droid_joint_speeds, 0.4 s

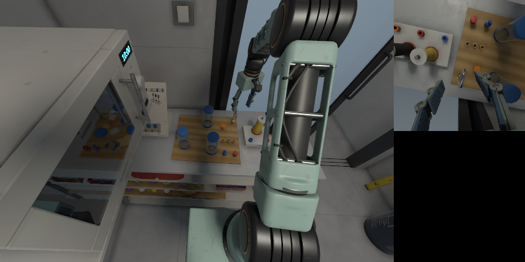R joints 4 41 -2 85 2 55 -34, 592 -53 201, 0 0 -100, -46 89 0, 72. Torso joints 392. Base. Camera -6 139 760, 61 3 -79, 5 -100 0

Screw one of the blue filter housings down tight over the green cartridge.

[-0.40, 0.09, 0.03, -0.24, -0.03, 0.14, 0.44, 0.48, 0.000, 0.000, 0.000, 0.000]
